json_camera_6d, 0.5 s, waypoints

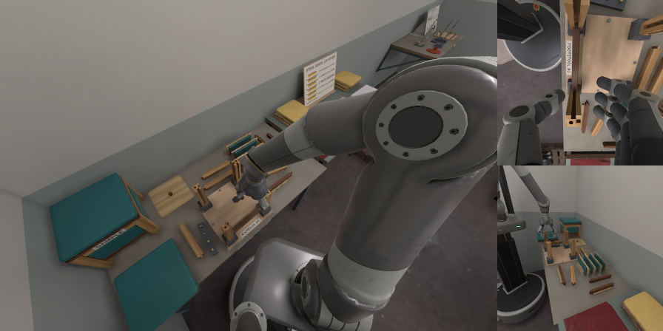R 17 145 760, -2 55 83, -65 -64 41, 54, tips 0 -40 176, 30 37 178, 0 37 178, -30 37 178. Base. Head 19 55. Camera 962, 0 -58 -81
{"arm": {"position": [0.017, 0.145, 0.760], "rotation": [-0.760, 0.532, -0.374, -0.650, -0.643, 0.406], "gripper": 0.054, "thumb": [0.000, -0.040, 0.176], "index": [0.030, 0.037, 0.178], "middle": [0.000, 0.037, 0.178], "ring": [-0.030, 0.037, 0.178]}, "base": [0.000, 0.000, 0.000], "head": [0.324, 0.953]}

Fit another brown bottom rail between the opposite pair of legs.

{"arm": {"position": [0.089, 0.049, 0.827], "rotation": [-0.768, 0.521, -0.372, -0.640, -0.636, 0.431], "gripper": 0.054, "thumb": [0.000, -0.039, 0.176], "index": [0.030, 0.037, 0.178], "middle": [0.000, 0.037, 0.178], "ring": [-0.030, 0.037, 0.178]}, "base": [0.000, 0.000, 0.000], "head": [0.324, 0.953]}
